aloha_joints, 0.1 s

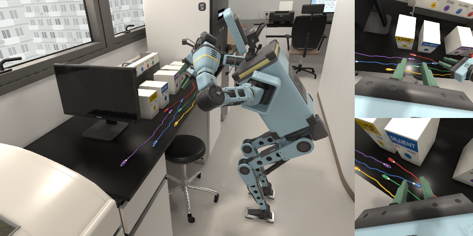R joints 128 9 -76 99 66 -78 49, 545 107 956, 49 42 -77, 65 -76 0, 33. L joints 140 62 -52 122 89 -106 53, 467 298 1118, 66 -5 -75, -8 -100 0, 38. Torso joints 275. Base. Camera -9 1517 1504, 35 -82 -45, -93 -37 -6
[2.449, 1.074, -0.904, 2.133, 1.551, -1.856, 0.933, 0.35, 2.243, 0.163, -1.320, 1.724, 1.145, -1.358, 0.858, 0.30, 0.275, 0.000, 0.000, 0.000]

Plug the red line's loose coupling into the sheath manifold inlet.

[2.449, 1.073, -0.904, 2.134, 1.550, -1.857, 0.934, 0.35, 2.242, 0.164, -1.320, 1.726, 1.145, -1.358, 0.859, 0.30, 0.276, 0.000, -0.001, 0.012]
